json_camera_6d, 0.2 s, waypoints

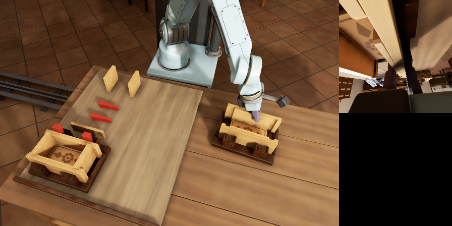R 290 13 774, 40 70 60, 38 -72 58, 15. Camera 689, 0 -62 -78
{"arm": {"position": [0.290, 0.013, 0.774], "rotation": [-0.837, 0.005, 0.547, 0.377, -0.718, 0.585], "gripper": 0.015}}

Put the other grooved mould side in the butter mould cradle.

{"arm": {"position": [0.290, 0.016, 0.778], "rotation": [-0.839, 0.006, 0.545, 0.375, -0.720, 0.584], "gripper": 0.000}}
